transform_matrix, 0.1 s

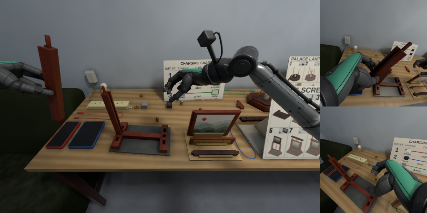R 503 -35 1052, -12 63 -77, 98 19 0, 42, tips 15 18 125, 24 76 126, 6 75 125, -10 41 66, -21 39 60. L 437 300 1116, 15 -76 -63, -98 -19 0, 19, tips 13 -28 124, 24 -62 126, 6 -63 125, -10 -43 56, -22 -41 51. Base. Head 0 30. Camera 161 1 1275, 78 0 -63, 0 -100 0
right matrix: -0.147 0.982 -0.119 0.503 0.752 0.189 0.631 -0.035 0.642 0.003 -0.767 1.052; gripper: 0.042; thumb: 0.015 0.018 0.125; index: 0.024 0.076 0.126; middle: 0.006 0.075 0.125; ring: -0.010 0.041 0.066; little: -0.021 0.039 0.060
left matrix: 0.122 -0.981 0.150 0.437 -0.614 -0.194 -0.765 0.300 0.780 0.001 -0.626 1.116; gripper: 0.019; thumb: 0.013 -0.028 0.124; index: 0.024 -0.062 0.126; middle: 0.006 -0.063 0.125; ring: -0.010 -0.043 0.056; little: -0.022 -0.041 0.051
base: 0.000 0.000 0.000
head: -0.001 0.524

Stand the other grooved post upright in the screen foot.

right matrix: -0.147 0.982 -0.118 0.503 0.752 0.189 0.632 -0.035 0.643 0.004 -0.766 1.053
left matrix: 0.122 -0.981 0.151 0.437 -0.615 -0.194 -0.764 0.300 0.779 0.001 -0.627 1.116; gripper: 0.004; thumb: 0.016 -0.049 0.118; index: 0.022 -0.051 0.122; middle: 0.006 -0.054 0.121; ring: -0.011 -0.043 0.056
base: -0.005 -0.046 0.000
